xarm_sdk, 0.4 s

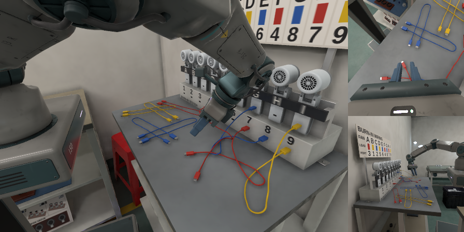R 500 -64 893, -42 38 -82, 67 74 0, 22. Camera 310 -468 1173, 26 85 -46, 94 -32 -7
arm.set_servo_cartesian([499.6, -63.6, 892.9, -179.8, -34.6, 137.7])
arm.set_gripper_position(168)

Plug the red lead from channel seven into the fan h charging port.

arm.set_servo_cartesian([490.3, -65.6, 864.5, -180.0, -34.7, 161.7])
